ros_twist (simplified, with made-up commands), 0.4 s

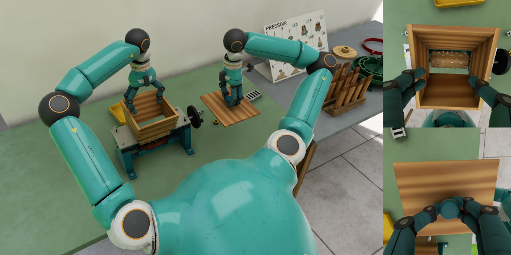R 393 -252 228, 0 0 -100, -100 0 0, 12, tips 0 -15 144, 12 16 146, -12 13 146. L 494 23 253, 0 1 -100, -2 -100 -1, 75, tips 0 47 146, 12 -45 147, -12 -46 147. Base. Camera -280 277 921, 62 -35 -70, -49 -87 -1

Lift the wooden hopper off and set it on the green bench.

right_twist: {linear: {x: -0.045, y: -0.116, z: -0.180}, angular: {x: 0.00, y: 0.00, z: 0.00}}
right_gripper: {position: 0.000}
right_thumb: {thumb_x: 0.000, thumb_y: 0.000, thumb_z: 0.000}
right_index: {index_x: 0.000, index_y: 0.000, index_z: 0.000}
right_middle: {middle_x: 0.000, middle_y: 0.000, middle_z: 0.000}
left_twist: {linear: {x: 0.001, y: -0.021, z: -0.068}, angular: {x: 0.00, y: 0.00, z: 0.00}}
left_gripper: {position: 0.076}
left_thumb: {thumb_x: 0.000, thumb_y: 0.000, thumb_z: 0.000}
left_index: {index_x: 0.000, index_y: 0.000, index_z: 0.000}
left_middle: {middle_x: 0.000, middle_y: 0.000, middle_z: 0.000}
cmd_vel: {linear: {x: 0.000, y: 0.000}, angular: {z: 0.000}}
